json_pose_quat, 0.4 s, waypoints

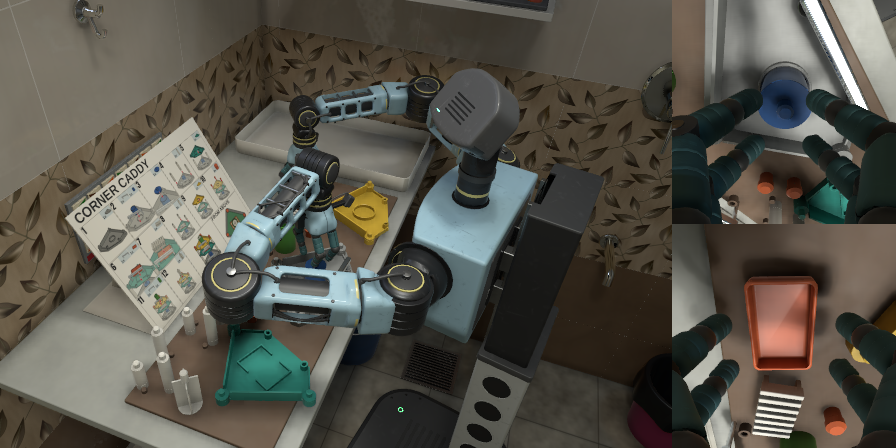R 534 -168 62, 0 0 -100, -97 -25 0, 67, tips 19 -42 131, 19 42 131, -19 42 131, -19 -42 131. L 335 83 110, -1 0 -100, -90 43 0, 28, tips 19 22 131, 19 -22 131, -19 -22 131, -19 22 131. Base. Camera -134 835 904, 38 -68 -63, -85 -52 4
{"right": {"position": [0.534, -0.168, 0.062], "rotation": [0.000, -0.789, 0.614, 0.002], "gripper": 0.067, "thumb": [0.019, -0.042, 0.131], "index": [0.019, 0.042, 0.131], "middle": [-0.019, 0.042, 0.131], "ring": [-0.019, -0.042, 0.131]}, "left": {"position": [0.335, 0.083, 0.110], "rotation": [0.003, 0.535, -0.845, 0.001], "gripper": 0.028, "thumb": [0.019, 0.022, 0.131], "index": [0.019, -0.022, 0.131], "middle": [-0.019, -0.022, 0.131], "ring": [-0.019, 0.022, 0.131]}, "base": [0.000, 0.000, 0.000]}

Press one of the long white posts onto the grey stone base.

{"right": {"position": [0.535, -0.167, 0.062], "rotation": [-0.001, -0.789, 0.614, 0.001], "gripper": 0.068}, "left": {"position": [0.375, 0.190, 0.130], "rotation": [0.001, 0.283, -0.959, -0.001], "gripper": 0.034, "thumb": [0.019, 0.025, 0.131], "index": [0.019, -0.025, 0.131], "middle": [-0.019, -0.026, 0.131], "ring": [-0.019, 0.025, 0.131]}}
